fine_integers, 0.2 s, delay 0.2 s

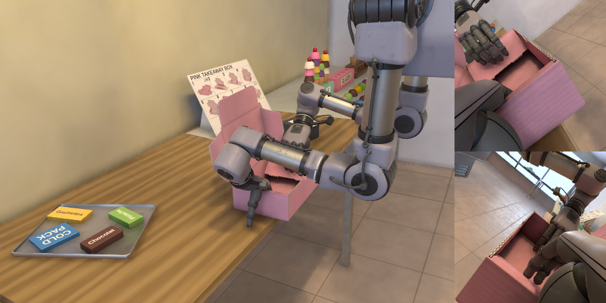R 350 -118 834, -2 22 -97, -8 97 22, 47, tips 15 16 124, 23 77 125, 5 80 126, -13 76 122, -34 75 109. L 359 128 795, 1 -3 -100, -1 100 -3, 96, tips 15 12 123, 26 -106 124, 5 -106 125, -16 -107 122, -40 -102 103. Base. Camera -138 1013 1387, 52 -77 -37, -84 -53 -6
35012,-11781,83371,1298,-31127,-3538,4714,1509,1641,12422,2321,7707,12514,500,8002,12572,-1340,7628,12151,-3389,7479,10914,35931,12752,79498,-199,31279,-523,9600,1485,1248,12279,2594,-10564,12432,500,-10585,12546,-1613,-10652,12188,-3977,-10217,10265,0,0,0

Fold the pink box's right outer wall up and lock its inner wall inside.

34858,-12214,81022,1149,-31237,-2695,3657,1495,2382,12307,2323,7305,12462,500,7698,12474,-1322,7225,12151,-3370,7287,10915,35674,12785,78387,-370,31409,280,9600,1488,1254,12333,2586,-10583,12464,500,-10484,12713,-1602,-10671,12183,-4005,-10239,10288,-1,-7,-2
